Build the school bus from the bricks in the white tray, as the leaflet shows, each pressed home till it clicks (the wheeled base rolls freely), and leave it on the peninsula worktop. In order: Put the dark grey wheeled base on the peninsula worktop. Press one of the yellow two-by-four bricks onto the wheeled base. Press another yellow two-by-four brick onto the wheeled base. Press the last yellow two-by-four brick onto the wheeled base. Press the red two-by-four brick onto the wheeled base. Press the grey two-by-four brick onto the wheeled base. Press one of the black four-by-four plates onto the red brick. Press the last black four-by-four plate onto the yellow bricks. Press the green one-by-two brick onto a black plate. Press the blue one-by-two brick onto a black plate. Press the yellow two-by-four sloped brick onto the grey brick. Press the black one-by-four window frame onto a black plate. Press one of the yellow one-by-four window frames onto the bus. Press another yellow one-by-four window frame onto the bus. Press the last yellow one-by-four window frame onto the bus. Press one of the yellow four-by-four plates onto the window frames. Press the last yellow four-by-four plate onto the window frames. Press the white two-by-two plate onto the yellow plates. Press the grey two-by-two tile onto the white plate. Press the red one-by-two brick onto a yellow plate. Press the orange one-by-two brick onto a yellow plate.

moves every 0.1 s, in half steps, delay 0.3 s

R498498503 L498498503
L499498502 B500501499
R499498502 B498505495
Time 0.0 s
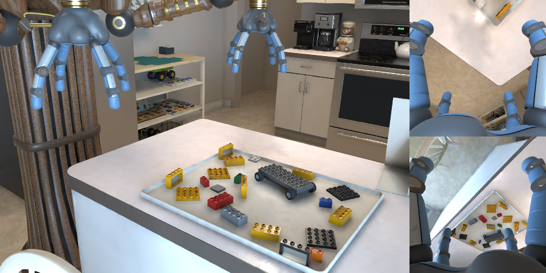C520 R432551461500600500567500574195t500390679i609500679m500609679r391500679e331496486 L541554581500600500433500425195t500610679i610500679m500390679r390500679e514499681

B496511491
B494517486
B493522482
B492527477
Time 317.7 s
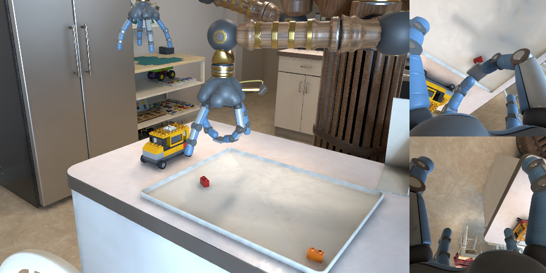C520 R433550672500600500537500407195t500390679i609500679m500609679r391500679e500496751 L510594503500600500571500430025t500522663i615500677m500478663r380500676e614519489

L438502584500494500500e417504539
L438500584502494501500e421508541
L438500584502496501500e420510546
L438500581500496500500e418510552
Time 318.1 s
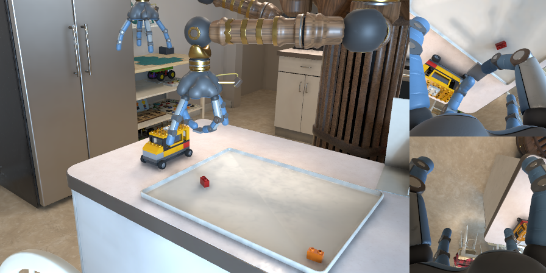C520 R433551672500600500537500407195t500390679i609500679m500609679r391500679e500496751 L494593523501600500574499433025t500522663i615500677m500478663r380500676e597518496

L438502581499494502500e418510556
L444504576501494503500e426510555
L453510565e440512549
L471518541501498503500
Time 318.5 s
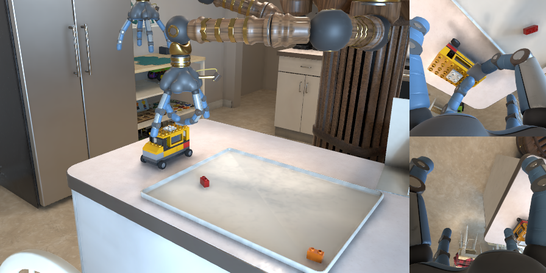C520 R433551672500600500537500407195t500390679i609500679m500609679r391500679e500496751 L481594539502600501577499436025t500522663i615500677m500478663r380500676e579519506

L488524518
L498518503
hold
L504500498500500500500
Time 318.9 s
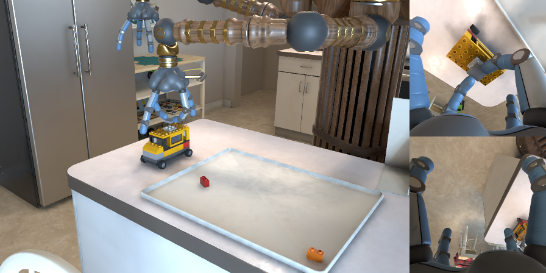C520 R433551672500600500537500407195t500390679i609500679m500609679r391500679e500496751 L470597554501600501579499438025t500522663i615500677m500478663r380500676e568521515

hold
hold
L503498499
hold
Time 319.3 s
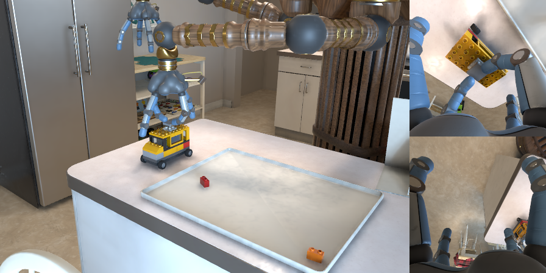C520 R433551672500600500537500407195t500390679i609500679m500609679r391500679e501496751 L469599554501600501579500438025t500522663i615500677m500478663r380500676e567523516

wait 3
L504498498
Lt500496497m500505497r501500500
hold
hold
L503502499r502500501
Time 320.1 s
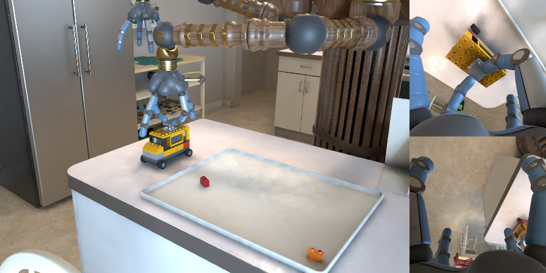C520 R433551672500600500537500407195t500390679i609500679m500609679r391500679e500496751 L469599554501600501579500438025t500522663i615500677m500478663r381500676e567523516

L503508499
L503508499
L503504499
hold
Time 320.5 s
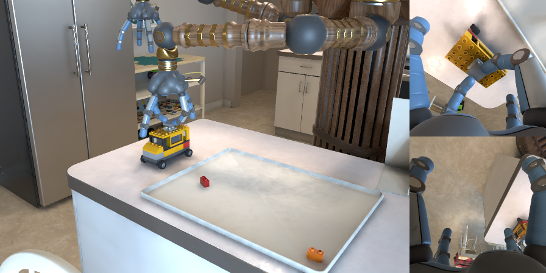C520 R433551672500600500537500407195t500390679i609500679m500609679r391500679e500496751 L469599553501600501579500438025t500522663i615500677m500478663r382500677e567523516

L504500501
L503502499
L503502499
hold
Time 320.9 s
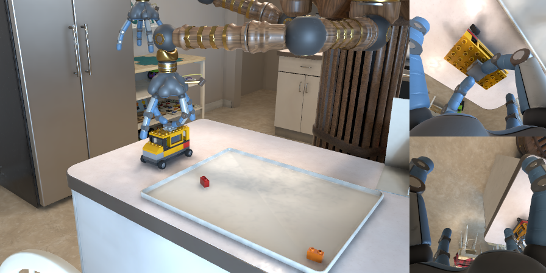C520 R433551672500600500537500407195t500390679i609500679m500609679r391500679e500496751 L469601553501600501579500438025t500522663i615500677m500478663r384500677e567524516

hold
hold
hold
hold
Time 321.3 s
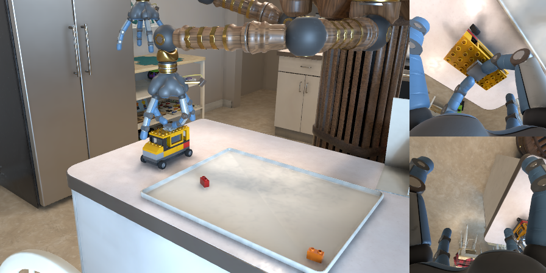C520 R433551672500600500537500407195t500390679i609500679m500609679r391500679e500496751 L470601554501600501579500438025t500522663i615500677m500478663r384500677e567524515

L503496499
L503492499
hold
hold
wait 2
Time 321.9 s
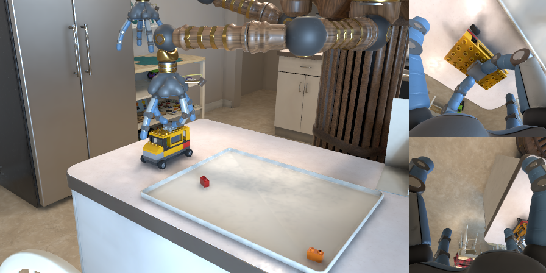C520 R433551672500600500537500407195t500390679i609500679m500609679r391500679e500496751 L469601554501600501579500438025t500522663i615500677m500478663r384500677e567524515

hold
L503500499
L502500501
L502502501
hold
L503502499
hold
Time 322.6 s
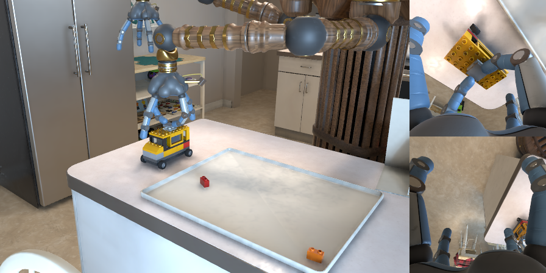C520 R433551672500600500537500407195t500390679i609500679m500609679r391500679e500496751 L469601554501600501579500438025t500522663i615500677m500478663r384500677e567524516

hold
L503500499
hold
hold
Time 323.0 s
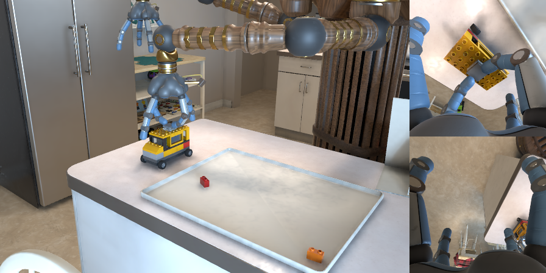C520 R433551672500600500537500407195t500390679i609500679m500609679r391500679e500496751 L469601554501600501579499438025t500522663i615500677m500478663r384500677e567524516

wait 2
L503506499
L503514499
L503518499
L503522499
L503518499e494510506
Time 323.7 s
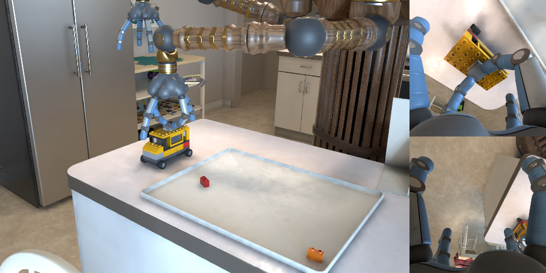C520 R433551672500600500537500407195t500390679i609500679m500609679r391500679e500496751 L469601554501600501579500438025t500522663i615500677m500478663r384500677e567525516

Re495500490 Le494506506
L503510499
L503502499
L503500499
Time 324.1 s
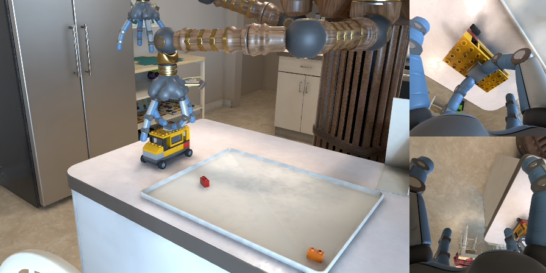C520 R433551672500600500537500407195t500390679i609500679m500609679r391500679e500496751 L469603554501600501579500438026t500522661i615500677m500477661r384500677e566525516

L503496499
hold
Lm500506497r501500500
hold
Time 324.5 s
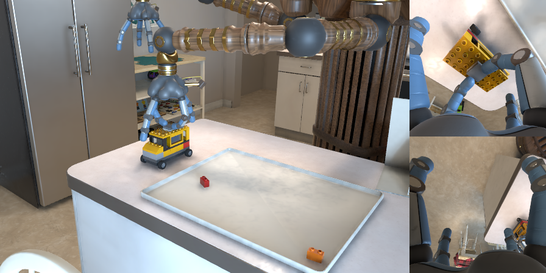C520 R433551672500600500537500407195t500390679i609500679m500609679r391500679e500496751 L469603554501600501579500438025t500523662i615500677m500478662r384500677e566525516

hold
hold
Lt500497498m500505497
Lt500499499m500502499
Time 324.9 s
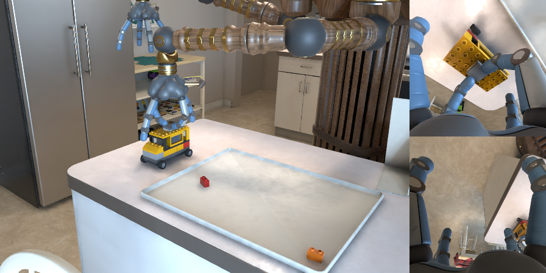C520 R433551672500600500537500407195t500390679i609500679m500609679r391500679e501496751 L469602554501600501579500438025t500522662i615500677m500478662r384500677e567525516

L503498499t500501500m500499500
Lt500502500m500498500
Lt500503500m500497500
Lt500504500i510500495m500495500r490500495
Li516500491r483500491
Li521500488r483500490
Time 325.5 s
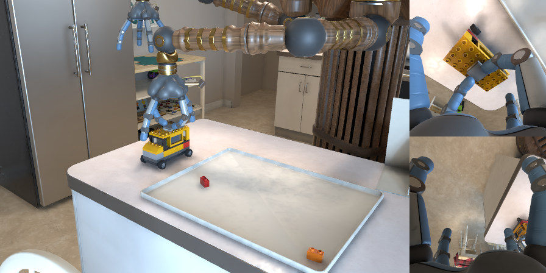C520 R433551672500600500537500407195t500390679i609500679m500609679r391500679e501496751 L469602554501600501579500438027t500523662i615500677m500477662r385500677e567525516

Li516500490r484500489
Li511500493r486500489
Li509500493r489500492
L503494499r493500495
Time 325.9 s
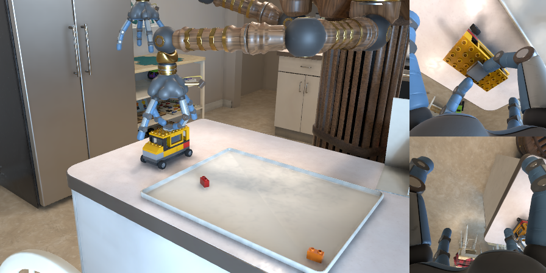C520 R433551672500600500537500407195t500390679i609500679m500609679r391500679e501496751 L469602554501600501579500438035t500527662i631500669m500473662r370500670e567525516

L503488499
L503482499i502500498
L504478501
L504484501
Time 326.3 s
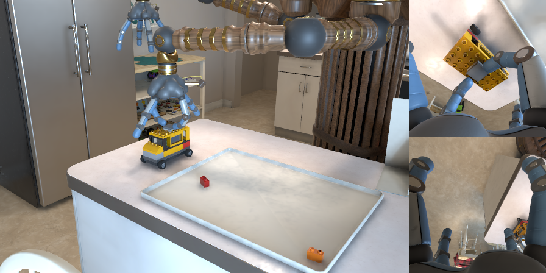C520 R433551672500600500537500407195t500390679i609500679m500609679r391500679e501496751 L469602554501600501579500438035t500527662i644500659m500472662r355500658e567525516

hold
hold
L503488499
L504476498
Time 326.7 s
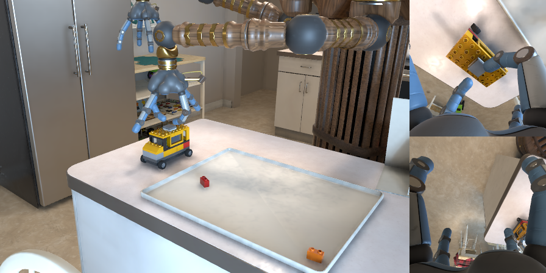C520 R433551672500600500537500407195t500390679i609500679m500609679r391500679e501496751 L469598554501600501579500438036t500527662i646500657m500472662r354500658e567523516

L503472499e496486507
L503476499e496488507
Le493496507
L503494499
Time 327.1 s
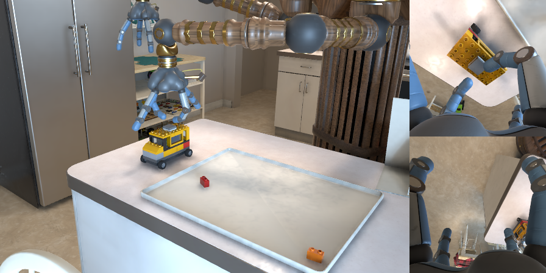C520 R433551672500600500537500407195t500390679i609500679m500609679r391500679e501496751 L469596554501600501579500438036t500527662i646500657m500472662r354500658e567522516

hold
hold
Lt500501501m500499501
Lt500510508m500490508
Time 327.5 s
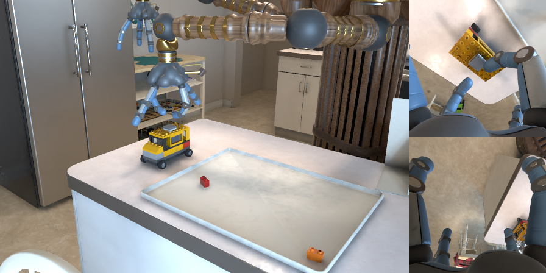C520 R433551672500600500537500407195t500390679i609500679m500609679r391500679e501496751 L469593554501600501579500438036t500527662i646500657m500472662r354500658e567519516

Lt500533517m500465518
Lt500558517m500442517
Lt500563507m500434507
Lt500542499m500454498
Lt500524496m500475496
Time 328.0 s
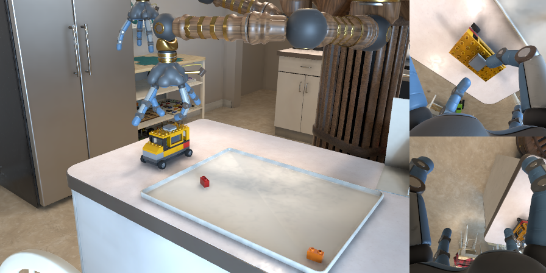C520 R433551672500600500537500407195t500390679i609500679m500609679r391500679e501496751 L469593554501600501579500438062t500541673i646500657m500459673r354500658e567519516

hold
hold
hold
L510498485500490500500t500497500m500501500
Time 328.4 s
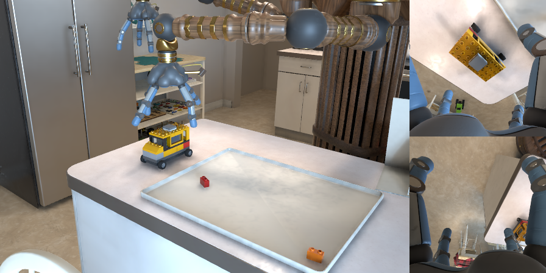C520 R433551672500600500537500407195t500390679i609500679m500609679r391500679e501496751 L469593554501600501579500438191t500605680i646500657m500394680r354500658e567519516

L520498470500482500500t500486500m500507500
L529500455502474501500m500512500
L536500445502468501500t500491500m500511500e533502471
L538498439500464500500t500495500m500511500e535496472
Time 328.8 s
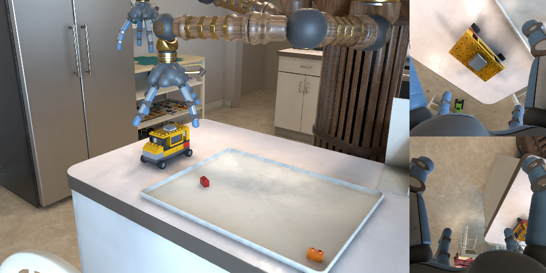C520 R433551672500600500537500407195t500390679i609500679m500609679r391500679e501496751 L470593553501600501581499441195t500609679i646500657m500391679r354500658e568519515

L538498439500464500500t500496500m500511500e534498474
L538500439500464500500t500495500m500511500e532500476
L536500440498464499500t500494500m500511500
L536498440498464499500t500493500m500511500
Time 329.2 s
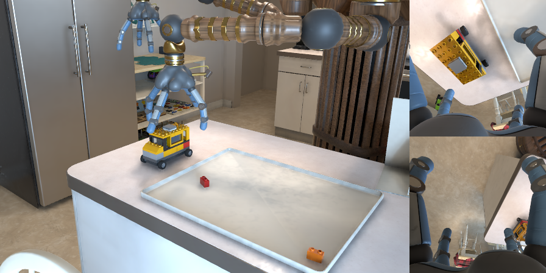C520 R433551672500600500537500407195t500390679i609500679m500609679r391500679e501496751 L476593543501600501591500458173t500595679i646500657m500403679r354500658e576519508

L539498440500464500500t500492500m500511500
L539500440500464500500t500492500m500511500e535500480
L536500440500464500500t500493500m500511500e533496483
L536498440498464499500t500493500m500512500e531498485
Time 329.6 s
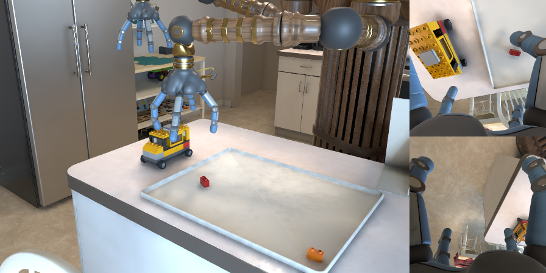C520 R433551672500600500537500407195t500390679i609500679m500609679r391500679e501496751 L484593528500600501599500489149t500587679i646500657m500419679r354500658e586518502

L538500441498464499500t500492500m500512500e531504485
L534502444499464502500t500492500m500512500e530500486
L532510447500468500500t500491500m500512500
L525526461500478500500t500489500m500513500
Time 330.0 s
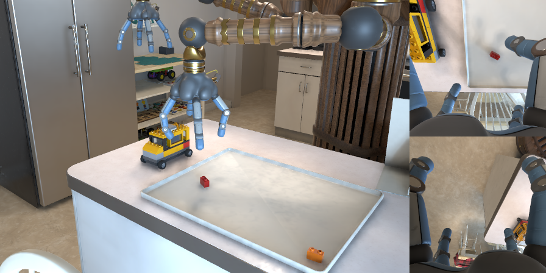C520 R433551672500600500537500407195t500390679i609500679m500609679r391500679e501496751 L492593514500600501599500517125t500577679i646500657m500433679r354500658e595517496

L515544481500488500500t500488500m500513500
L507552493498494499500t500487500m500513500
L503554499t500487499m500513499e489530502
L501548503t500487499m500513499e491524503
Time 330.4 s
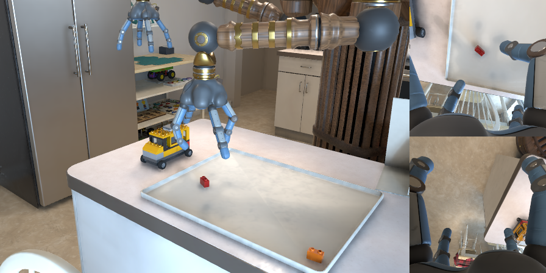C520 R433551672500600500537500407195t500390679i609500679m500609679r391500679e501496751 L498595504500600501592500538102t500567679i646500657m500446679r354500658e603519493

L502540504t500487500m500513500e491524503
L503522502t500488500m500512500
Lt500488500m500507500
Lt500488500m500506500
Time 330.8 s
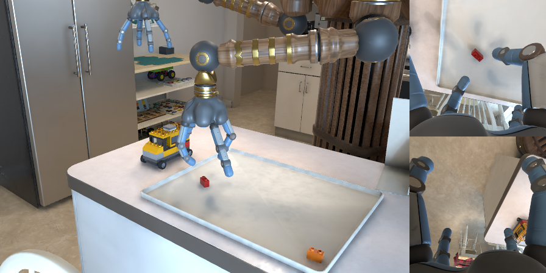C520 R433551672500600500537500407195t500390679i609500679m500609679r391500679e501496751 L499608502500600500591500542065t500548679i646500657m500464679r354500658e603524493

Lt500488500m500504500
L502498501t500498499m500506498
Lt500490494i495500504m500518490r503500502
Lt500496500i500500501m499500500r500500499
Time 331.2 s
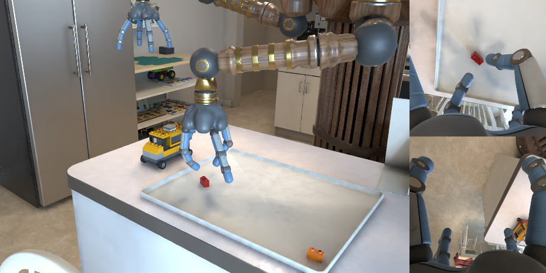C520 R433551672500600500537500407195t500390679i609500679m500609679r391500679e501496751 L499611502500600500591500542038t500532679i646500657m500474679r354500658e603526493

L501498503t500494498i498500502m500506497r502500501
Lt500490495i494500505m500513492r506500505
Lt500502502i502500499m500494503r498500499
Lt500503502i502500498m500495503r498500498
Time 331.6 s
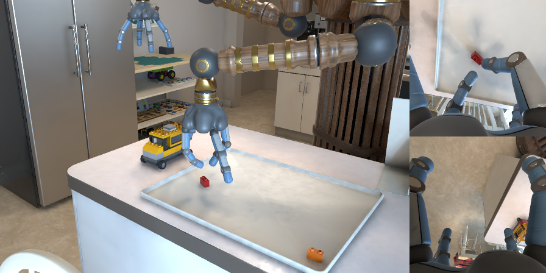C520 R433551672500600500537500407195t500390679i609500679m500609679r391500679e501496751 L499611502500600500591500542016t500522676i644500659m500486674r357500659e603526493

Lt500498500i497500502m500501500r504500503
L502508501t500502502i502500498m500493503r498500498
L502526501
L503538502
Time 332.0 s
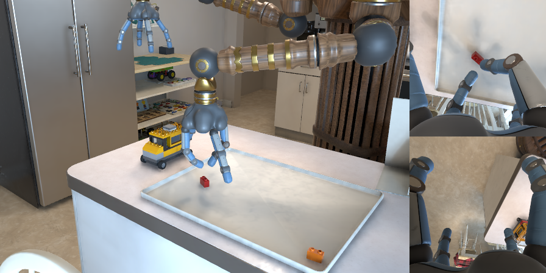C520 R433551672500600500537500407195t500390679i609500679m500609679r391500679e501496751 L499611502500600500591500542013t500520676i643500660m500487674r357500660e602526493

L503540502
L502534501e492518505
L502528501
L502516501
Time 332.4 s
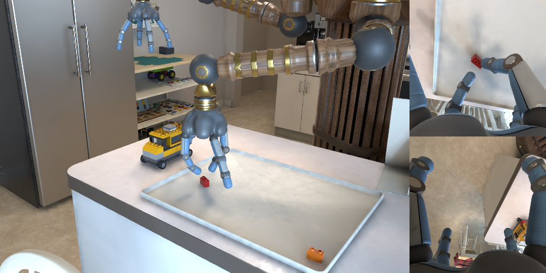C520 R433551672500600500537500407195t500390679i609500679m500609679r391500679e501496751 L499617502501600500591499542024t500522679i645500658m500479678r355500658e602530493

hold
hold
Lt500497500m500502500
Lt500495500m500504500
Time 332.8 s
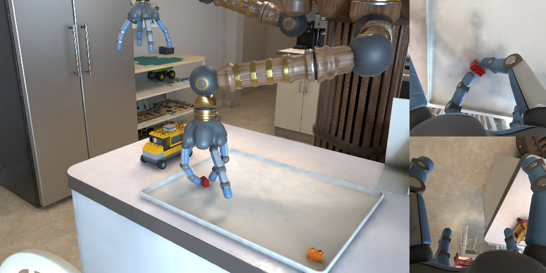C520 R433551672500600500537500407195t500390679i609500679m500609679r391500679e501496751 L499623502501600500591499542026t500523679i645500658m500478678r354500658e601533493

Lt500495500m500504500
Lt500495500m500504500
Lt500495500m500505500
Lt500495500m500505500
